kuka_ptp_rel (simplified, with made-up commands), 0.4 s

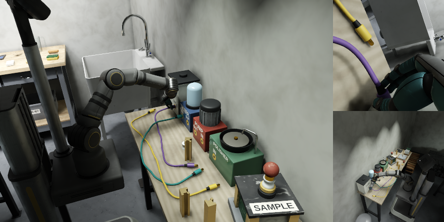R joints -43 43 -30 80 -111 -57 60, 525 301 51, 29 6 -96, -18 98 1, 19, tips 13 25 104, 18 56 106, 4 56 106. Torso joints 450. Base. Camera 126 -923 766, 25 83 -50, 95 -32 -5

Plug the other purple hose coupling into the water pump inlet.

PTP_REL {A1 0.01, A2 0.04, A3 0.04, A4 0.05, A5 0.06, A6 0.06, A7 -0.08}
GRIP(30.7)
SET_thumb({thumb_x 0.1, thumb_y -3.2, thumb_z 0.0})
SET_index({index_x 0.0, index_y 1.5, index_z -0.2})
SET_middle({middle_x 0.0, middle_y 2.6, middle_z -0.5})
